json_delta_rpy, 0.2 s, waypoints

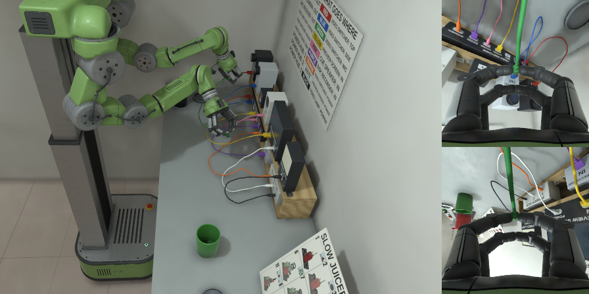R 505 -141 207, 43 -63 -64, 83 56 1, 6, tips 18 -11 130, 18 11 130, -18 6 130, -18 -6 130. L 558 218 240, 39 26 -88, -55 83 0, 6, tips 18 12 131, 18 -11 131, -18 -6 130, -18 5 129. Base. Camera 316 -1140 1070, 12 73 -68, 99 -8 9

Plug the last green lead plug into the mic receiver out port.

{"right": {"position": {"x": 0.5, "y": 2.3, "z": -1.0}, "rotation": {"roll": 0.0, "pitch": 0.1, "yaw": 0.5}, "grip": 0.00, "thumb": {"thumb_x": 0.1, "thumb_y": 5.3, "thumb_z": -3.1}, "index": {"index_x": 0.0, "index_y": -10.4, "index_z": -5.7}, "middle": {"middle_x": 0.0, "middle_y": -8.5, "middle_z": -5.1}, "ring": {"ring_x": 0.0, "ring_y": 7.9, "ring_z": -4.5}}, "left": {"position": {"x": 2.5, "y": 0.7, "z": -1.7}, "rotation": {"roll": -0.3, "pitch": -0.3, "yaw": -0.2}, "grip": 0.00, "thumb": {"thumb_x": 0.1, "thumb_y": -5.3, "thumb_z": -3.1}, "index": {"index_x": 4.0, "index_y": 9.9, "index_z": -6.1}, "middle": {"middle_x": 0.0, "middle_y": 7.4, "middle_z": -4.3}, "ring": {"ring_x": 0.0, "ring_y": -7.2, "ring_z": -4.2}}, "base": {"forward": -0.1, "left": -0.1, "turn_left": 0.0}}
